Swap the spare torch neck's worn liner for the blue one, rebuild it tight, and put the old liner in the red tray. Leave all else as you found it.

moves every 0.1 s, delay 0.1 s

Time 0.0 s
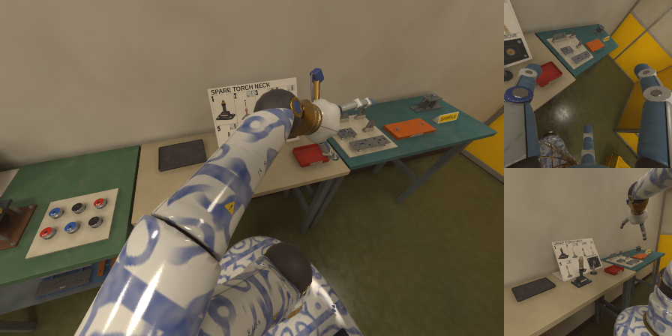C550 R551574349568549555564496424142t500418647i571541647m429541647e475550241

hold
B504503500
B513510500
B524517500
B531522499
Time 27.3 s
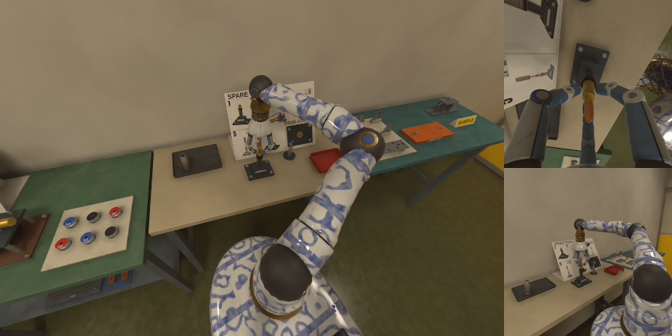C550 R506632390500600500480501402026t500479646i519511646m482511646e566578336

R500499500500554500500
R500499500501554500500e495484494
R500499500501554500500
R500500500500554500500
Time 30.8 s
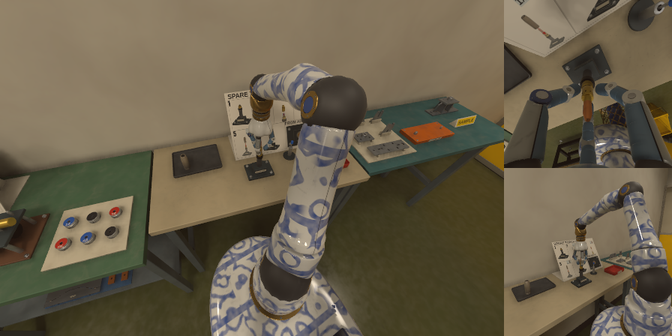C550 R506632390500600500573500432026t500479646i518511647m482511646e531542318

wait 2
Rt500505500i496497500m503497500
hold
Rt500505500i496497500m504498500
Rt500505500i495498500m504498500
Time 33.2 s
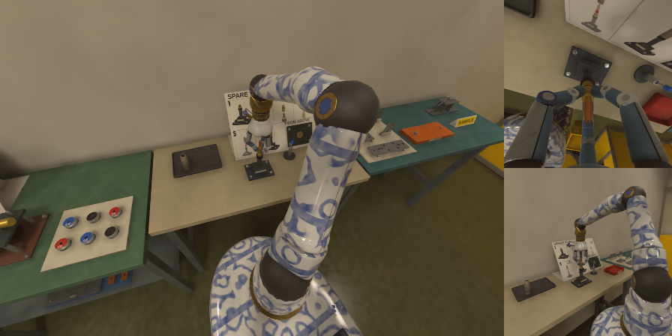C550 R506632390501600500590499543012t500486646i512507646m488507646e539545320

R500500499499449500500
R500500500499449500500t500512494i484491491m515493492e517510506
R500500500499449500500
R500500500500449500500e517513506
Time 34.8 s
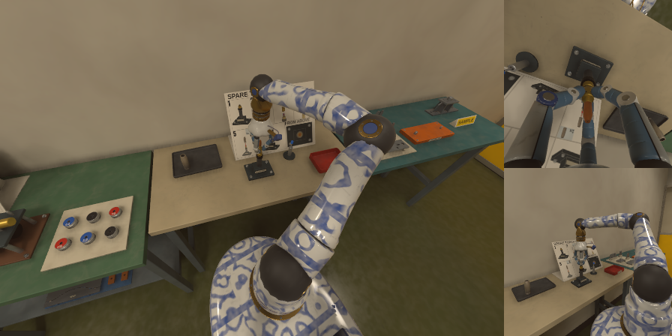C550 R507632390501600500406501466012t500486646i512508646m488508646e563570332

R498501499500448500500e506517508
R498501499500448500500
R498501499499449500500e504517508
R498501499499449500500
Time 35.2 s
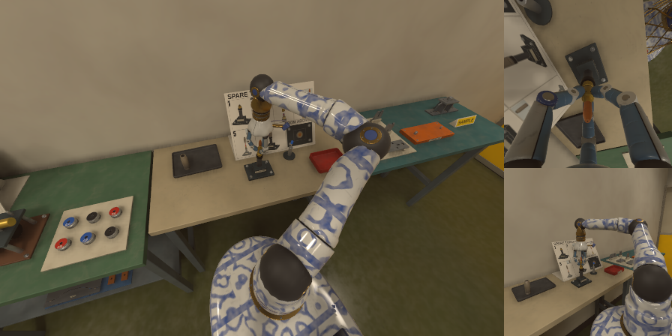C550 R507632390500600500467500406012t500486646i512507646m488508646e566577335

R498501499499449500500i485492492m515494492e502515507
R498502499500448500500
R498502499500449500500e502516507
R498501499499448500500
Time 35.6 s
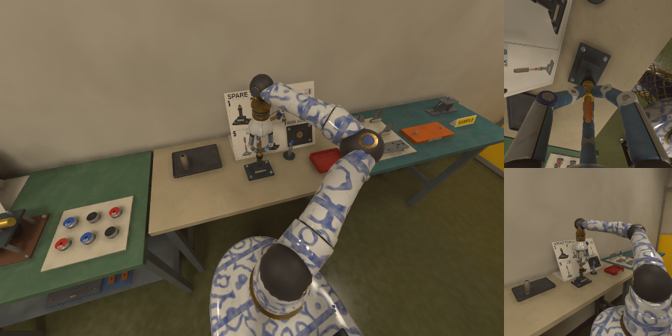C550 R507632390500600501534501406012t500486646i512508646m488508646e567584338

R498502499499458500500
R498502499500479500500
R498501499500494500500
hold
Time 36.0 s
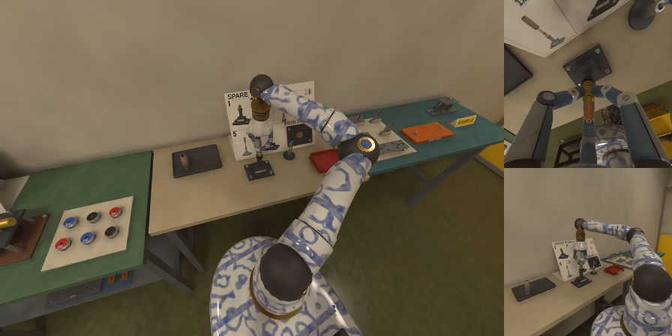C550 R507632390500600501574500433012t500486646i513508647m489508646e567586339

hold
R500500500500500500500
hold
Rt500512494i483492491
hold
Rt500508496i489495494m509495495
R499501499499501500500t500502499i497498499m502499499
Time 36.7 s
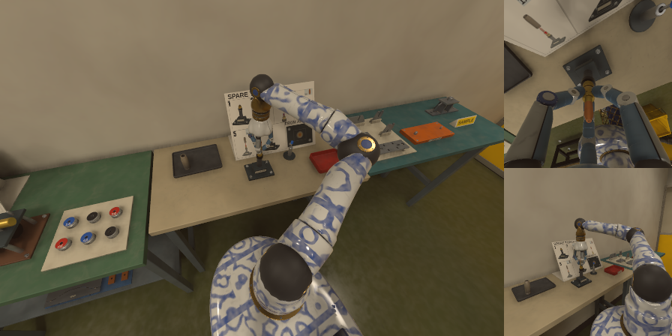C550 R507632390501600501574500433012t500486646i512508647m488509646e567586339

R498502498499503500500t500499500i501500500m499500500
R498502498500508500500t500499500m499501500
R499501499500517500500t500498500i501501500m498501500
R500500500500533500500t500498500i501501499m497501500e499493497
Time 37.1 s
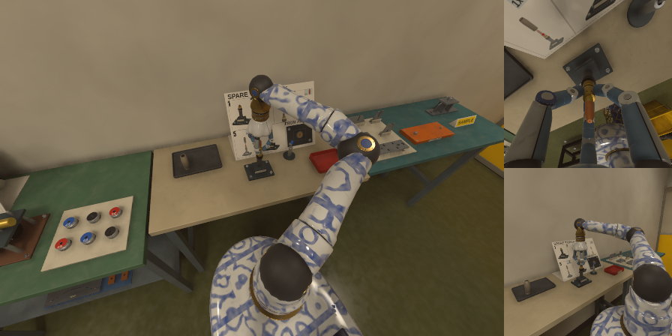C550 R506632390501600500564500423017t500484646i516509647m487509646e567585338

R500500500500548500500t500495500i503503499m496502500
R500500500501554500500m496501500e498485494
R501499500501554500500i502501500m497501501
R501499500500553500500t500498500e497486494
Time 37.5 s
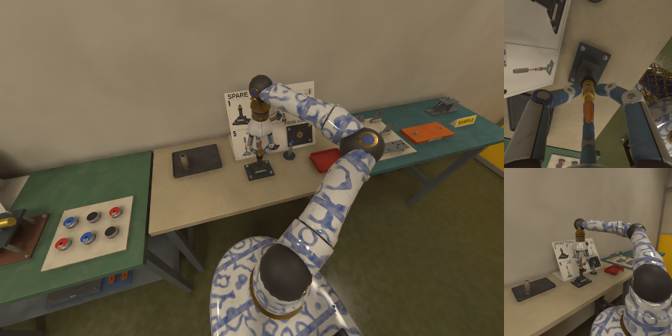C550 R506632390501600500493500400025t500480646i518511647m483511646e566579336

R500499500500554500500
R500499500501554500500m499500500e495484493
R500499500501554500500
R500500500501555500500e494483493
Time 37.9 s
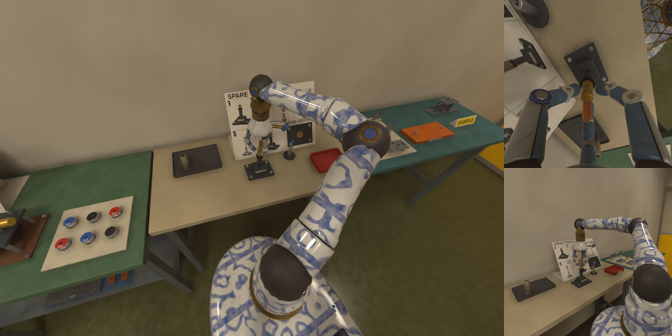C550 R506632390501600500422501438027t500478646i519511647m482511647e563571333

R500500500500554500500
R501499500500554501500
R500499500501553501500e491484492
R500499500501554500500
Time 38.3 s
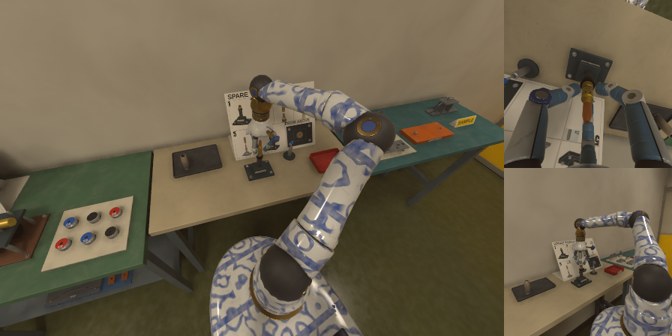C550 R506632390501600500401501515027t500478646i518511647m481511647e560564329

R500499500500554500500e489484493
R500499500500553500500
R501500500501553501500
R500499500501553501500e487485491
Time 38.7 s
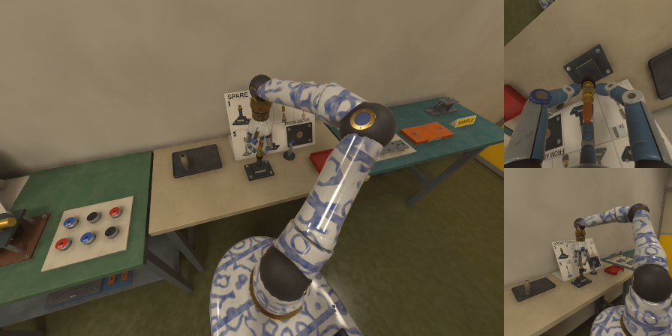C550 R506632390501600500444500583027t500478646i518511647m481511647e554556326

R500499500501553500500
R500499500501554500500e485486493
R500499500500554500500
R501499500500554501500
